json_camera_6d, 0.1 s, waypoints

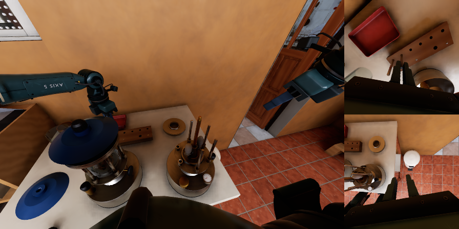R 302 -31 344, -20 45 87, 88 -31 37, 25. L -288 35 539, -1 77 64, 85 34 -40, 7. Base. Camera 488, 0 -77 -64
{"right": {"position": [0.302, -0.031, 0.344], "rotation": [-0.435, -0.837, 0.333, 0.877, -0.311, 0.366], "gripper": 0.025}, "left": {"position": [-0.288, 0.035, 0.539], "rotation": [0.528, -0.542, 0.654, 0.849, 0.343, -0.401], "gripper": 0.007}, "base": [0.000, 0.000, 0.000]}

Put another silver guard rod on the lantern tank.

{"right": {"position": [0.301, -0.031, 0.344], "rotation": [-0.438, -0.835, 0.331, 0.875, -0.312, 0.370], "gripper": 0.025}, "left": {"position": [-0.288, 0.027, 0.532], "rotation": [0.519, -0.551, 0.653, 0.855, 0.336, -0.396], "gripper": 0.000}, "base": [-0.001, 0.000, 0.000]}
